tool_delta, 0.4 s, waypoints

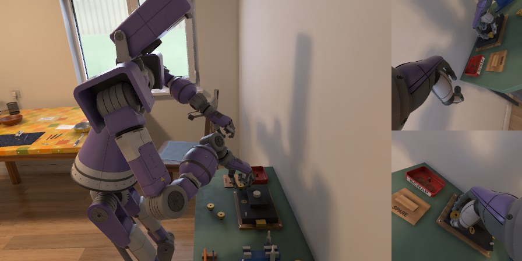R 134 627 934, 0 100 1, 100 0 5, 18, tips 15 31 124, 24 64 125, 6 63 125, -11 43 56. L 118 549 1210, 34 94 6, -71 21 67, 10, tips 18 -29 107, 18 -64 108, 6 -44 74, -10 -41 66. Base. Camera 686, -2 38 92, 100 6 0

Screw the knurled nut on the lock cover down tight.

R501501500499499593501t500499500i500501500m500501500r500500500 L500500500t500501500i500500500m500500500r500500499
